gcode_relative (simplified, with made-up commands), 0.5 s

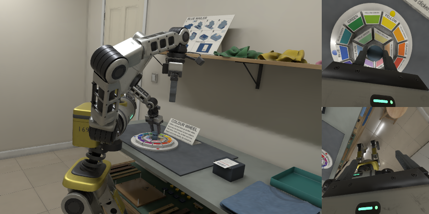R 283 -189 450, 0 0 -100, 0 -100 0, 110. L 208 527 89, 19 29 -94, 84 -54 0, 43. Base. Camera 272 -1117 598, -3 98 -20, 99 5 9

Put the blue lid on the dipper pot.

T2 G91 G1 X-0.4 Y-0.2 Z-11.4 A0.0 B0.0 C0.0 S33.5
